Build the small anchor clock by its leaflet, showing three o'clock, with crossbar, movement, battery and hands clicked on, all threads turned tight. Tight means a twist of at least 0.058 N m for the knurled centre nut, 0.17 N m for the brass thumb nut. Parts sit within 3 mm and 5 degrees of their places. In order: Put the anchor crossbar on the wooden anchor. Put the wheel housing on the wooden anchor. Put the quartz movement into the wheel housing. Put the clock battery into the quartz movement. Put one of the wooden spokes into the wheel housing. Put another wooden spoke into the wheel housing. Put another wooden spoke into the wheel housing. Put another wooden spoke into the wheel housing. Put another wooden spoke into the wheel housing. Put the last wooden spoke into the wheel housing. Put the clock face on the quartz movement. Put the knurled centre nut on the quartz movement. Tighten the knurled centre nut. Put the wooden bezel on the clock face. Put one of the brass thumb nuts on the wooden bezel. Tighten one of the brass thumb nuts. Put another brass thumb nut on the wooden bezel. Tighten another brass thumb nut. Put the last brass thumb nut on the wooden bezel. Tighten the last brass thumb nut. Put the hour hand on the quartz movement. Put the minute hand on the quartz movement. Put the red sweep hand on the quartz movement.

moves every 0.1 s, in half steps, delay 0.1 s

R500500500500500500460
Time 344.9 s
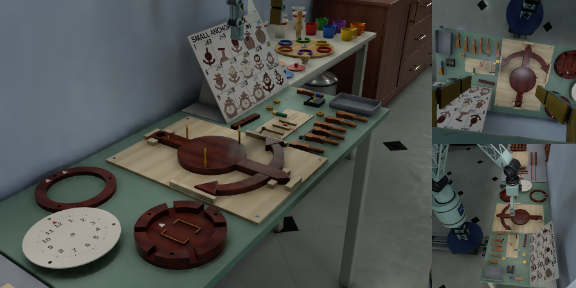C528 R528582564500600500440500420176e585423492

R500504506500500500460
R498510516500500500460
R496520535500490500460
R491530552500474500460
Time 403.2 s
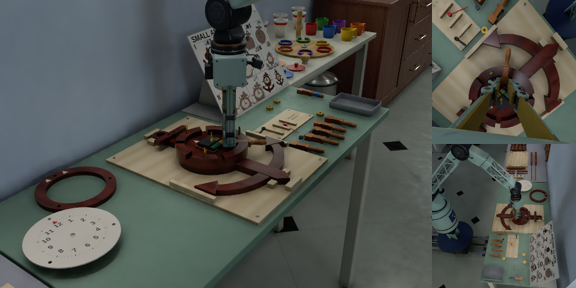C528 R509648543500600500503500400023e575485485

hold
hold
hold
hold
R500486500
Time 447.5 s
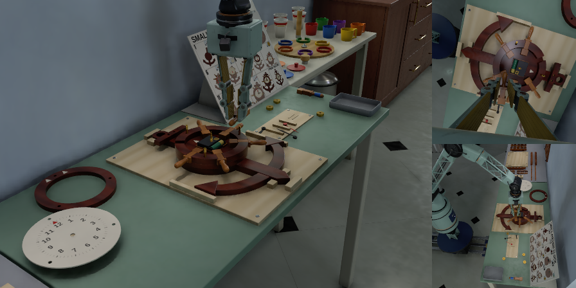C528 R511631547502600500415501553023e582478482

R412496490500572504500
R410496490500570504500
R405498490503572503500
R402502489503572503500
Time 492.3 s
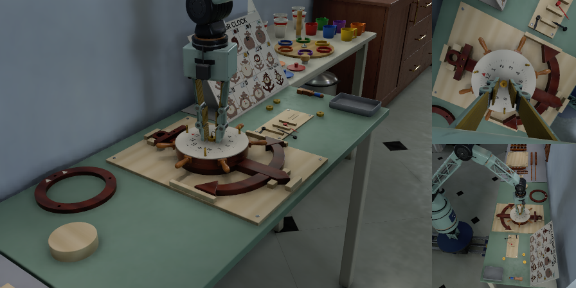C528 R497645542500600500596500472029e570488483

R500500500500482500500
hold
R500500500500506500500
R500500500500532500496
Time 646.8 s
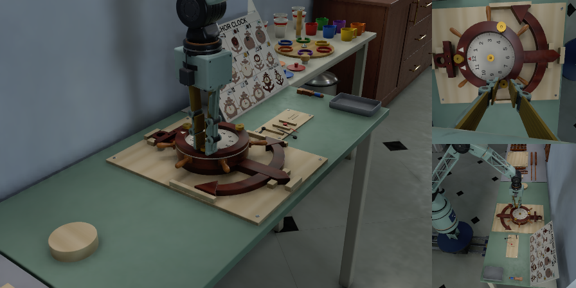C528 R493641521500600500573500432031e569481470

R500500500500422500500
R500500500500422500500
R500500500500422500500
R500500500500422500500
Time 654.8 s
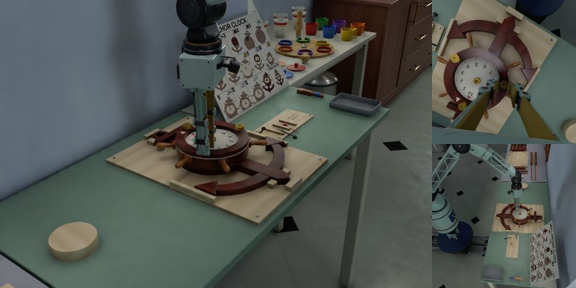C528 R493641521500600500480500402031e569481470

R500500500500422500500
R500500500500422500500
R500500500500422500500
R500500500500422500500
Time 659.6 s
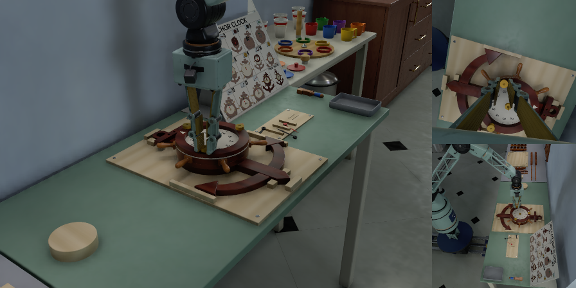C528 R493642521500600501417500555022e568481470

R501500498499578502500
R501500498500580500500
R501500498500580500500
R501500498500580500500
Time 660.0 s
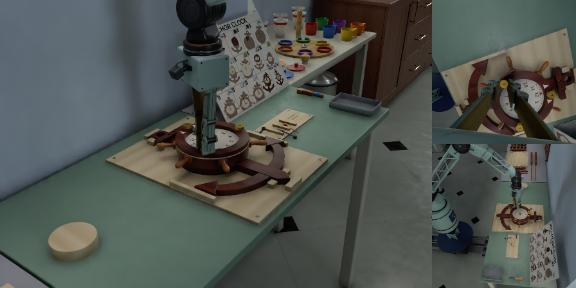C528 R493642521500600501463500593022e568481470

R501500498499580502500
R501500498499578502500
R500500500500564500500
R500500500498532499500
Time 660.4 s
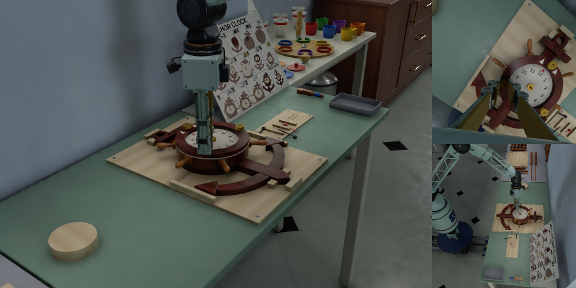C528 R493642521500600501522500598022e569481470

hold
R500498500500500500500
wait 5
R500496500
hold
hold
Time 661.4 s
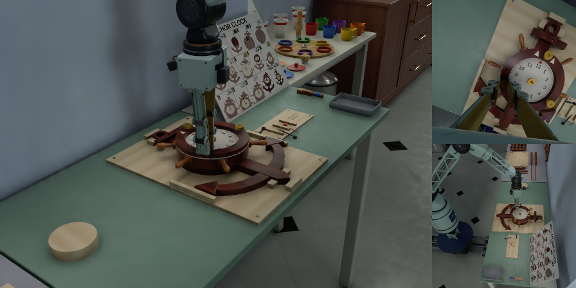C528 R493642521500600500535500594022e569481471

R500496500500500500510
R500496500500500500509
hold
hold
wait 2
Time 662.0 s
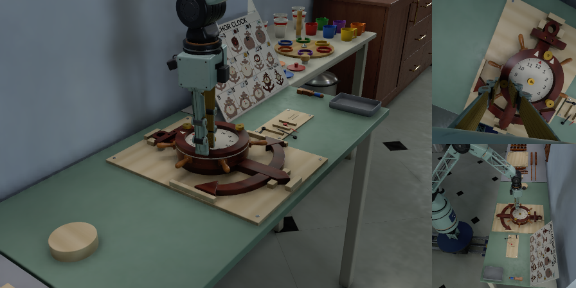C528 R493641521500600500535500594031e569481470

R500502500500486500500
R500500500500454500500
R500500500500430500500
R500498500500422500500
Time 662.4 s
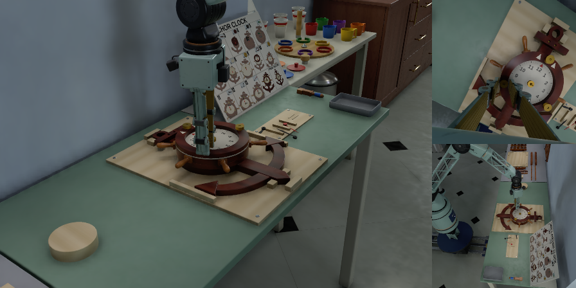C528 R493641521500600500520500598031e569481470

R500500500500420500500
R501500498500420500500
R500500500500422500500
R500500500500422500500
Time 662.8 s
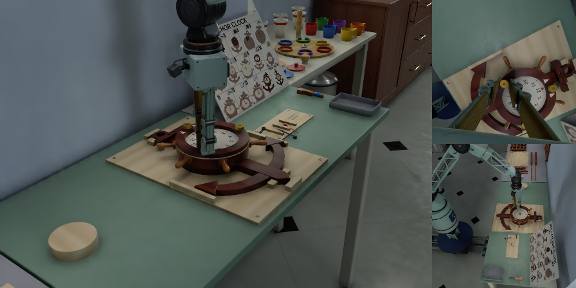C528 R493641521500600500461500592031e569481470

R500500500500422500500
R500500500500422500500
R500500500500422500500
R500500500500422500500
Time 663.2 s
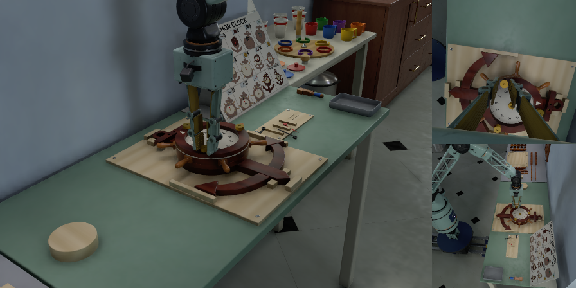C528 R493641521500600500416500554031e569481470

R500500500500422500500
R500500500500422500500
R500500500501422498500
R500500500501422498500
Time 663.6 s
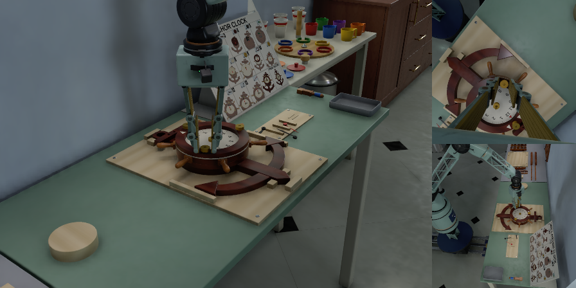C528 R493641521500600500400500496031e569481470

R500500500500422500500
R502500501500420500500
R500500500500422500500
R500500500500422500500
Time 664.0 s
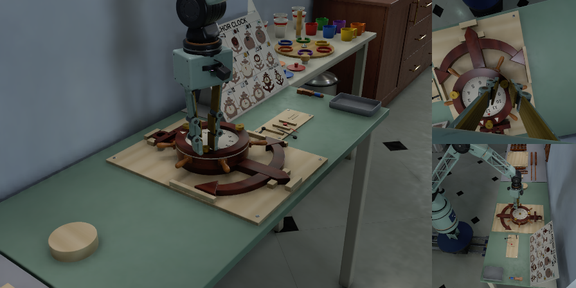C528 R493641521500600500420500440031e569481470

R500500500500422500500
R500500500500422500500
R500500500500422500500
R500500500500422500500
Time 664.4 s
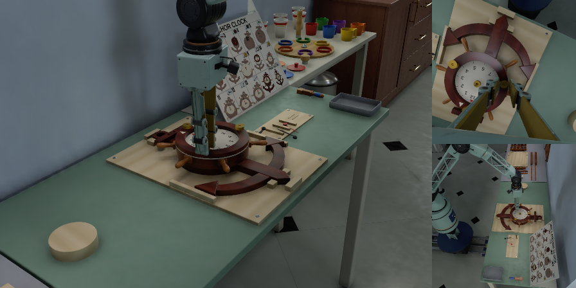C528 R493641521500600500468500405031e569481470

R500500500500422500500
R500500500500422500500
R500500500500422500500
R500500500500422500500
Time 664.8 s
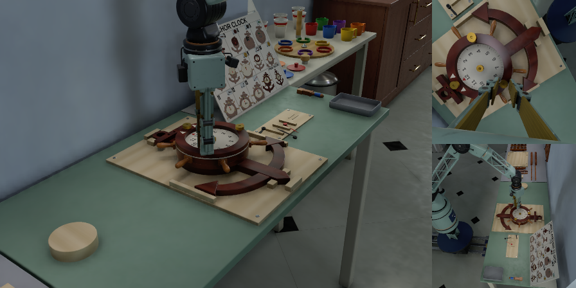C528 R493641521500600500528500404031e569481470

R500500500500422500500
R500500500500422500500
R500500500500420500500
R500500500500422500500
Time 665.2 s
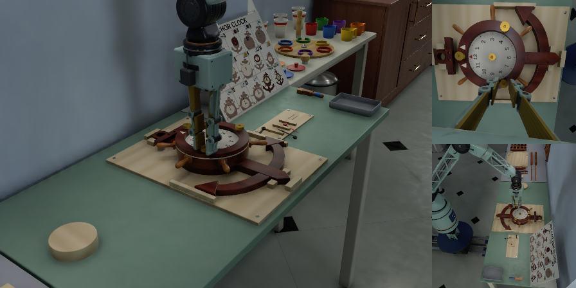C528 R493641521500600500577500437031e569481470

R500500500500422500500
R500500500500422500500
R500500500500422500500
R500500500500422500500
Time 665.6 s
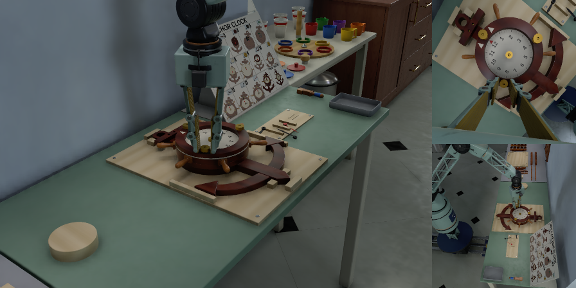C528 R493641521500600500600500492031e569481470

R500500500500426500484
R500500500500456500500
R500500500500486500500
hold
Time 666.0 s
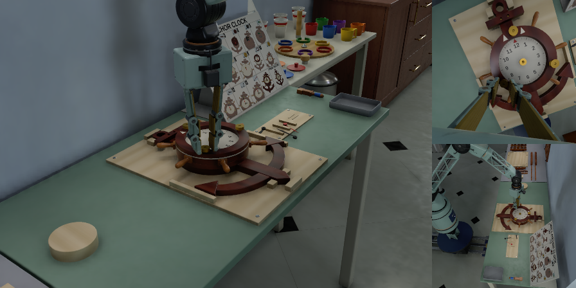C528 R493641521500600500592500540027e569481470

hold
hold
R500500500500506500500
R500500500500534500490
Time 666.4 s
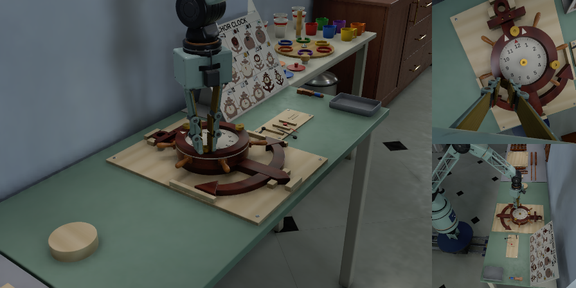C528 R493641521500600500591500541022e569481470

R500502500500566500500
R502502501500580500500
R502502501500580500500
R502502501500580500500
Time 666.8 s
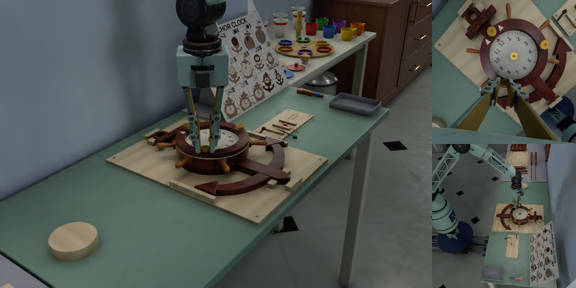C528 R493641521500600500600500493022e569481470

R502502501500580500500
R502502501500580500500
R502502501500580500500
R502502501500582500500
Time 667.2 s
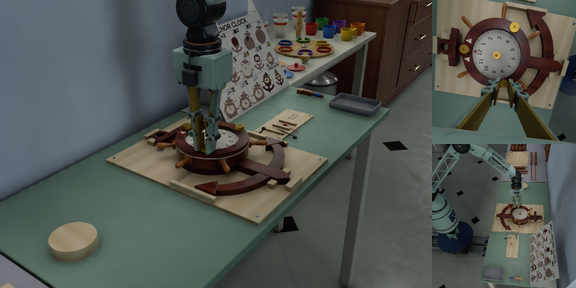C528 R493641521500600500578500437022e569481470

R503502499500582500500
R503502499500580500500
R503502499500580500500
R503502499500580500500
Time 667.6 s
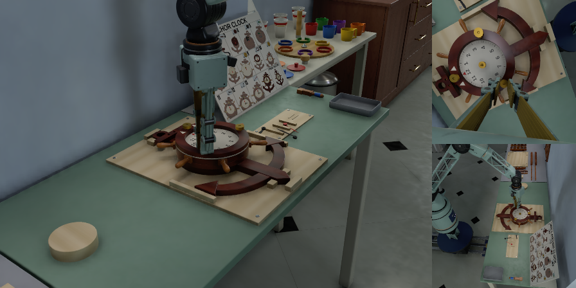C528 R493641521500600500526500404022e569481470

R503502499500580500500
R503502499500580500500
R503500499498582499500
R503500499498582499500
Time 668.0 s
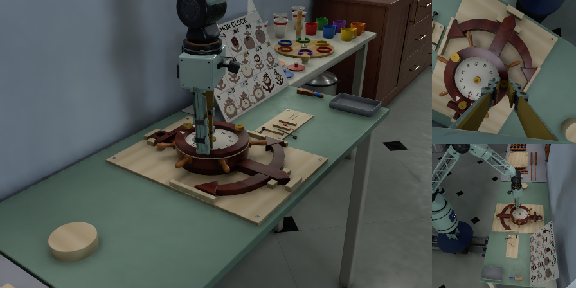C528 R493641521499600501466500406022e569481470

R503500499498580499500
R503500499498580499500
R503500499500580500500
R503500499500580500500
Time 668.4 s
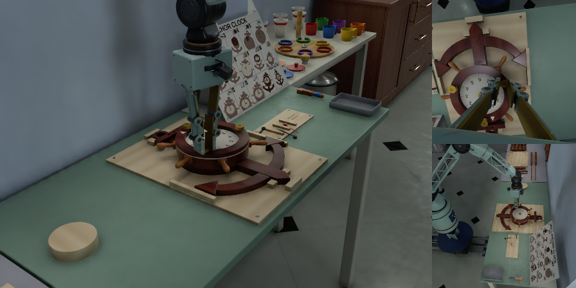C528 R493641521500600500418500443022e569481470

R503500499498582499500
R503500499498582499500
R501500498500582500500
R501500498500582500500
